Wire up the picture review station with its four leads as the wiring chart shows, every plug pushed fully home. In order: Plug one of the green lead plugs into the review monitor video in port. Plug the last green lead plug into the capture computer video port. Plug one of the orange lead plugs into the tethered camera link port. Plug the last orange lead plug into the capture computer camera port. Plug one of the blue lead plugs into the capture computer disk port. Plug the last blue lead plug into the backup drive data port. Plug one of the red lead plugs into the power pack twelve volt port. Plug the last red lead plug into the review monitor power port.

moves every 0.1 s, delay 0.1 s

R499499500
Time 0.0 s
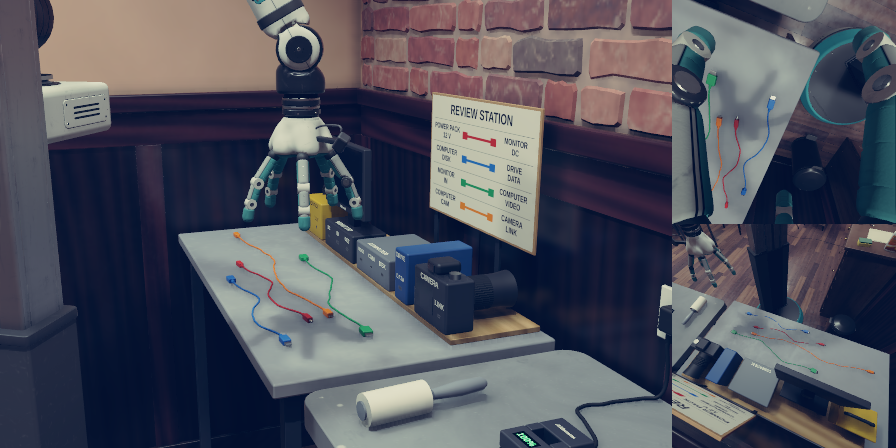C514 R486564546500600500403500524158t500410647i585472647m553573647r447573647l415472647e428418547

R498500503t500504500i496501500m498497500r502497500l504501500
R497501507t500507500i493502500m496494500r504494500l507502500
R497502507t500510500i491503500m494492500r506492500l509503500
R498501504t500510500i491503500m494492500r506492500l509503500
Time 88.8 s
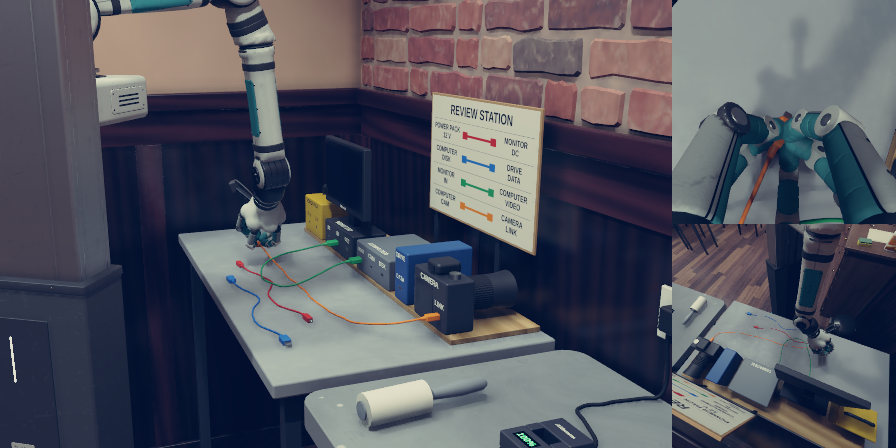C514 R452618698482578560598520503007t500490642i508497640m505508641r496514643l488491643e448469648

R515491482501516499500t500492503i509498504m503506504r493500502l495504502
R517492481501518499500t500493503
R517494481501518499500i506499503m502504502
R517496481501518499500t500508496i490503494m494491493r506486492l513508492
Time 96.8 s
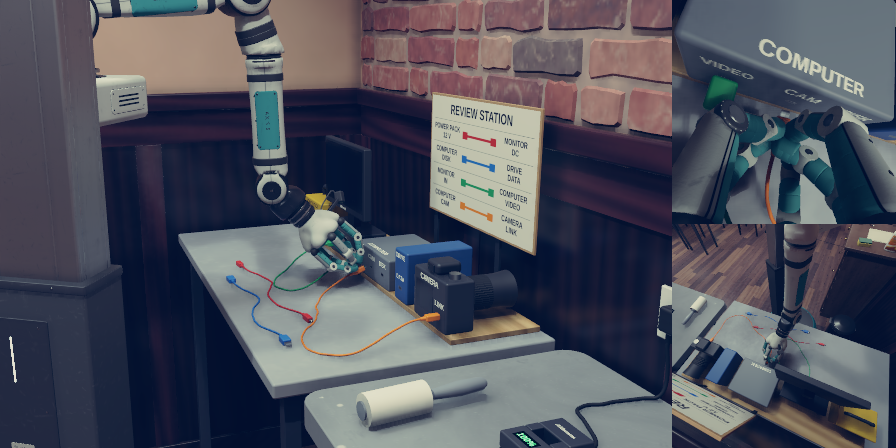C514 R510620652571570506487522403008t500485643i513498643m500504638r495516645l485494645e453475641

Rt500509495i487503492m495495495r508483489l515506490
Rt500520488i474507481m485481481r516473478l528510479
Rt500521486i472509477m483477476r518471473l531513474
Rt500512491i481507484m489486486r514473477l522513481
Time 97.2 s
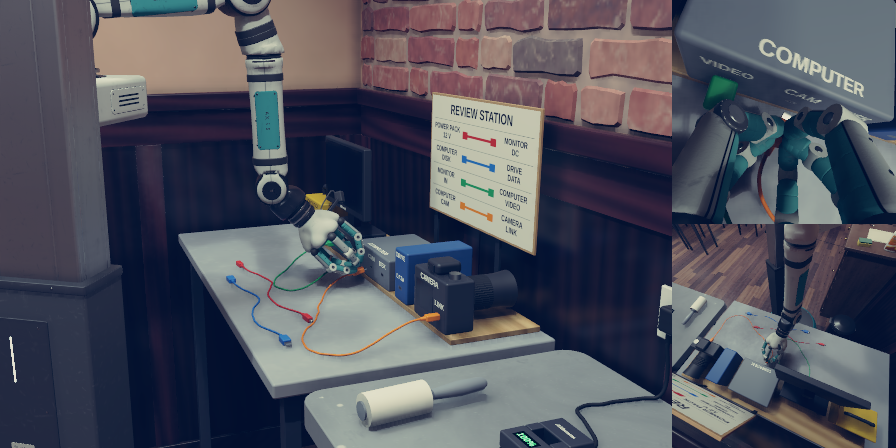C514 R510620652571570506487522403004t500490641i509497640m500504638r495515645l489492643e453475641

Rt500505497i490502494m501497500r504481488l515511489
Rt500499500i499499499m508508511r497491496l508508494
Rt500493504i507496505m513515516r491498502l500505500
Rt500490504i511495506m515517516r489502504l496503501
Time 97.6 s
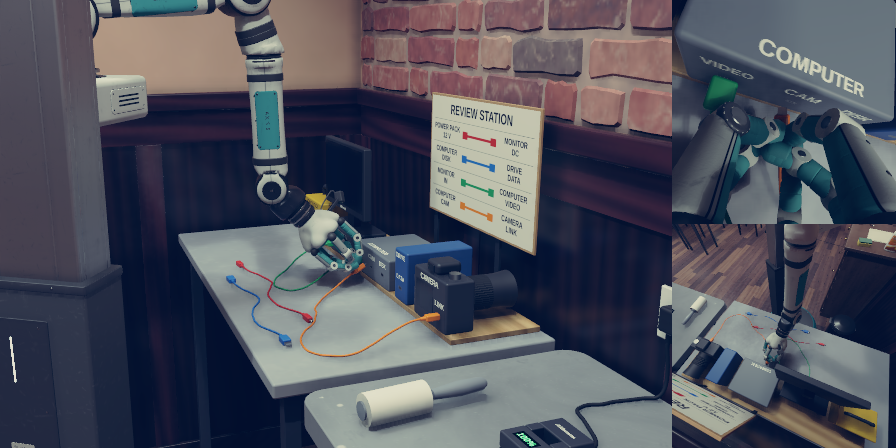C514 R510620652571570506487522403004t500490640i507500639m491496629r502510641l488493644e453475641

Rt500493503i508496505m512515513
Rt500502499i497500498m503505504r500491496l507504495
Rt500515492i480506487m490488489r512479484l522508485
Rt500523485i470509475m482477475r518471472l533512472
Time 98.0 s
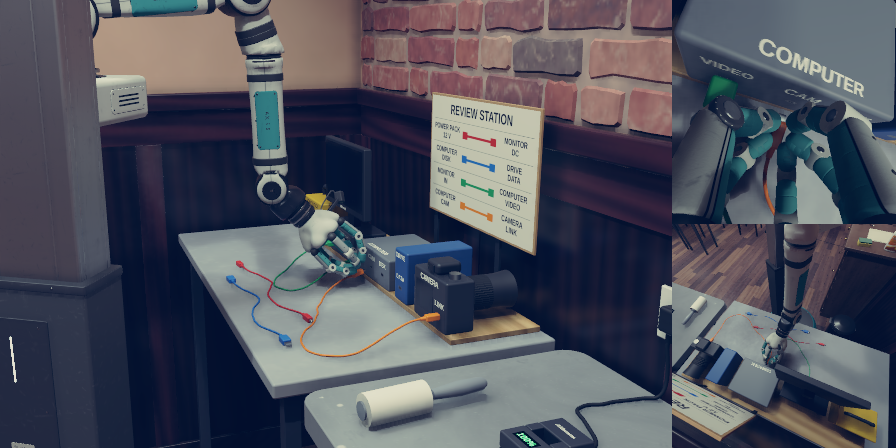C514 R510620652571570506487522403011t500485643i513496643m504508642r494515645l484493645e453475641

Rt500516489i477508481m485482480r515472475l528513476
Rt500507495i487504490m497494495r506479485l517511486
Rt500501499i496500497m503501503r500487493l510509493
Rt500495502i503498502m508507507r495493498l502506498
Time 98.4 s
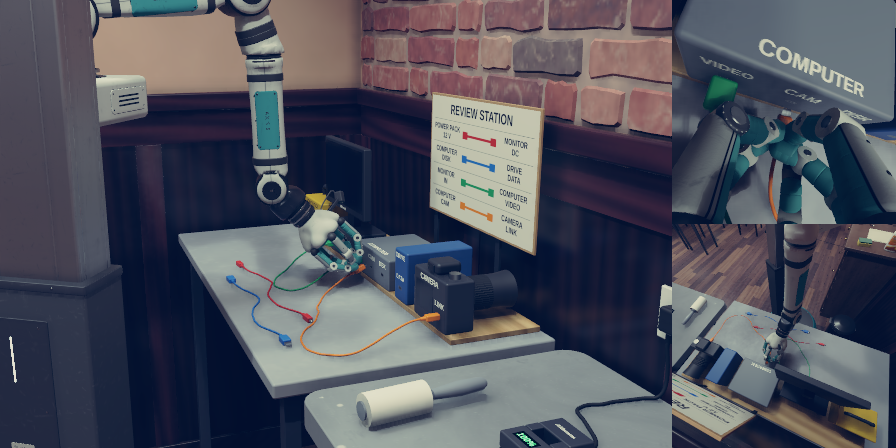C514 R510620652571570506487522403003t500490640i507500639m494501634r500513642l489492643e453475641

Rt500491504i510496505m511512510r491499502l495503502
Ri508497505m511512510
Rt500501500i498500499m504505505r500491496l505505497
Rt500514492i481505487m491489490r512479484l521509485
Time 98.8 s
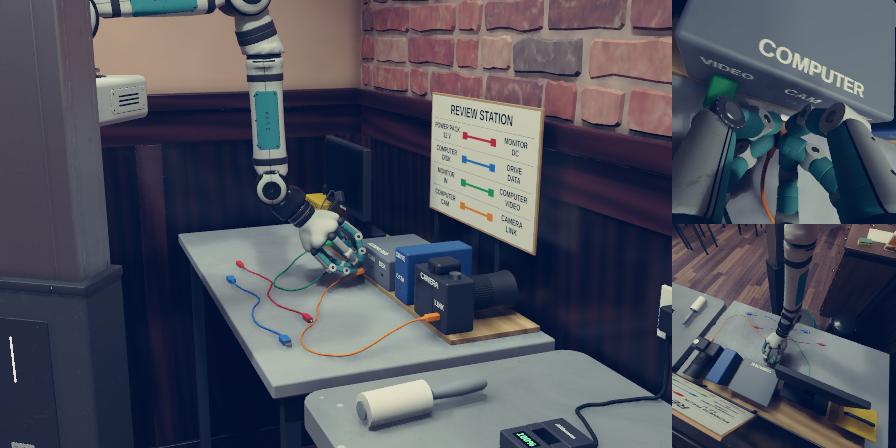C514 R510620652571570506487522403013t500483643i515497644m503507641r492516645l484494645e453475641

Rt500523485i470509475m483477476r519470472l532512473
Rt500516489i476508480m485482480r515472475l527513476
Rt500508495i486504490m497493495r507478484l518511486
Rt500502499i495501497m502500502r501486492l510509493
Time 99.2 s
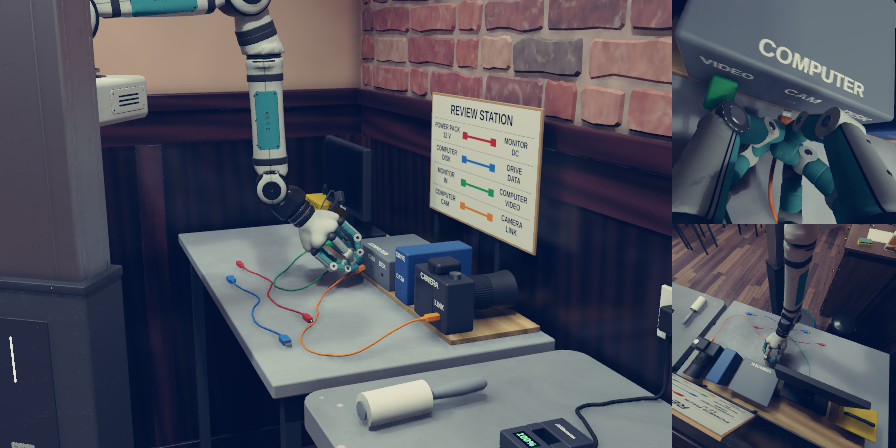C514 R510620652571570506487522403003t500491639i507500639m495501634r501513642l489493642e453475641

Rt500496502i502499502m507506507r496492498l502506498
Rt500491504i509496505m511512510r491499502l495503502
Rt500492504
Rt500499501i500499500m505506506r499492497l503504498
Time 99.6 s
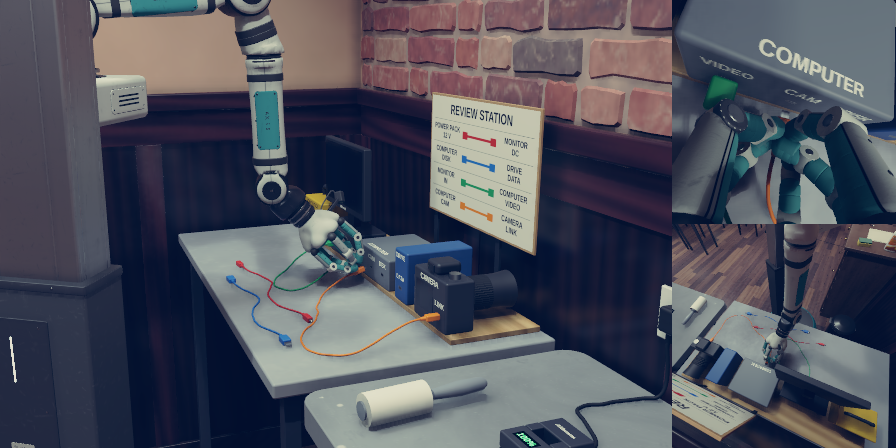C514 R510620652571570506487522403009t500484643i513498643m500504638r494516645l485494644e453475641

Rt500513493i483505488m492490491r511480485l519508486
Rt500522485i471509476m483478477r518471473l531512474
Rt500517488i476508479m484481479l528513476
Rt500508495i486504490m496493495r507478484l518510487
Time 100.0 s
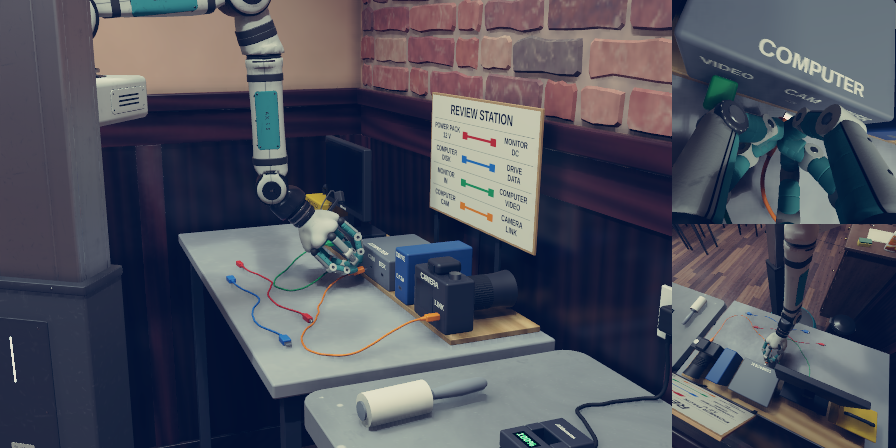C514 R510620652571570506487522403003t500491639i507500639m495501634r500514642l489493642e453475641

Rt500502499i495501497m502500502r501485492l510509493
Rt500496502i502499502m506506507r496492498l502506498
Rt500491504i509497505m511512510r492499502l495503502
hold
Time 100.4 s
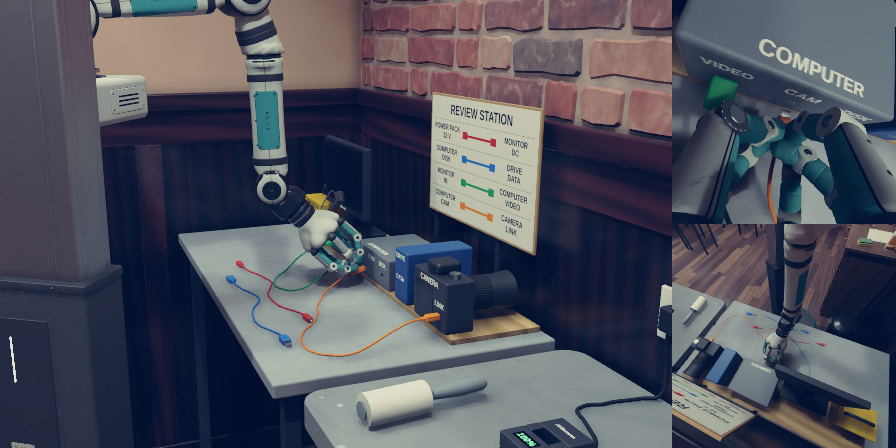C514 R510620652571570506487522403005t500488641i509499641m496501636r498514644l487493643e453475641

Rt500499501i500499500m505506505r499492497l503504498
Rt500513493i483505488m492490491r511480485l519508487
Rt500522486i471509477m483479477r518471473l531512475
Rt500518488r516471473l528513475
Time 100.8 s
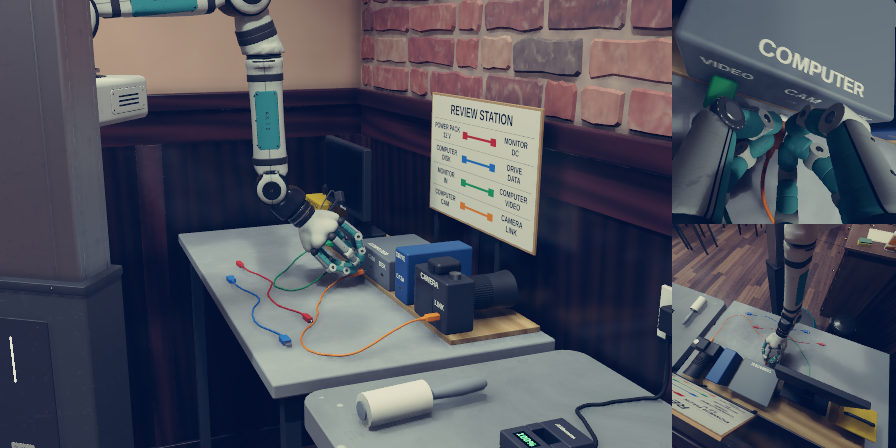C514 R510620652571570506487522403004t500489641i509497640m499503638r496516644l489493642e453475641

Rt500511493i482506486m494490491r509474480l522512482
Rt500505497i490502493m500496499r504482488l515510489
Rt500499501i498500499m504502505r499488495l507508495
Rt500494504i506498504m509509509r494495500l499505500
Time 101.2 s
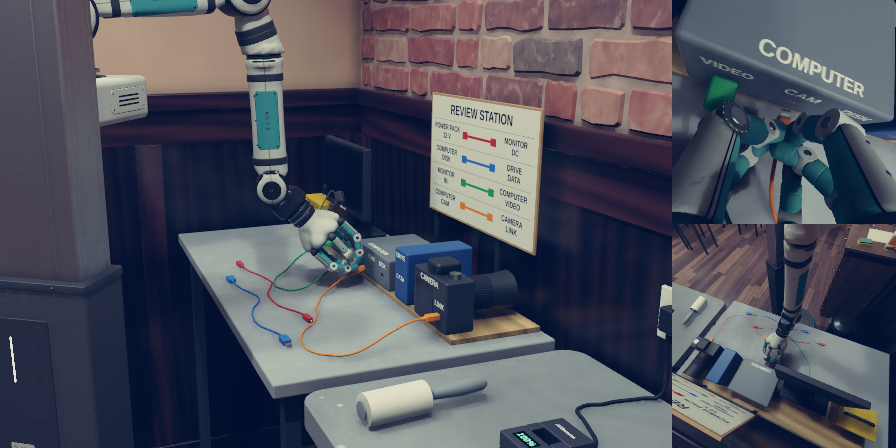C514 R510620652571570506487522403004t500490640i507500640m494501634r500513643l489493643e453475641

Rt500492504i509497505m511512510r492499502l495503502
hold
Rt500502499i497500498m503504503r501490496l506504497
Rt500514492i481505487m491488489r512479484l521508485
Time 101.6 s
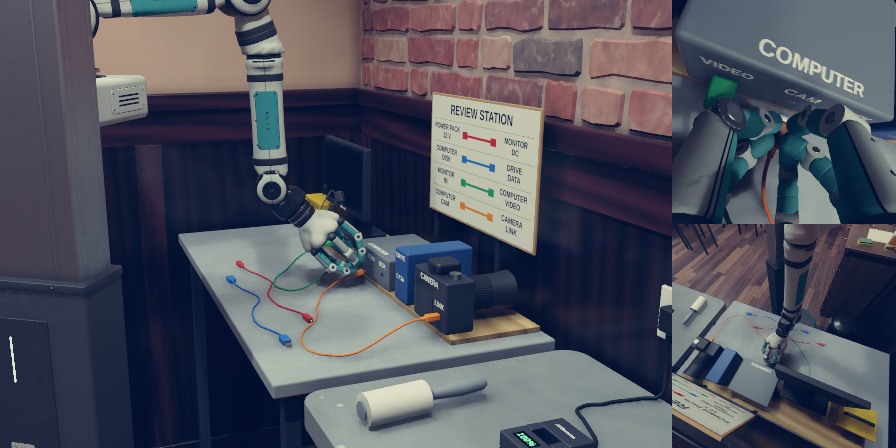C514 R510620652571570506487522403014t500483644i515498644m504509642r492516646l483494646e453475641

Rt500522485i470508475m483478476r518470472l532512473
R494499496500500501500t500517488i475508479m485482480
R486500490500500503500t500509494i485504489m496493495r507478484l519511485
R480502486500500503500t500502499i494501496m502499502r501485492l511509492
